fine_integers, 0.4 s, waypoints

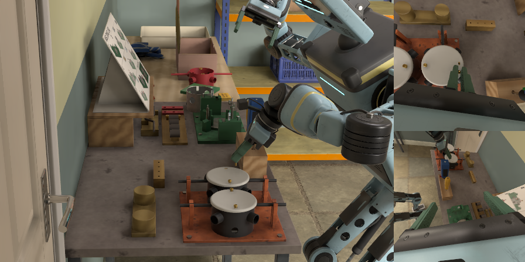R 324 -281 1171, 45 62 -64, 89 -24 40, 110. L 490 134 944, 53 -24 -81, -41 -91 0, 8. Camera 950 1637 1630, -21 -91 -37, -98 22 2
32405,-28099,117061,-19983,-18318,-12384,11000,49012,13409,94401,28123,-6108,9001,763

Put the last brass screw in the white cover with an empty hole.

32406,-28099,117060,-19984,-18317,-12383,11000,50532,12763,94113,28121,-6107,9001,0
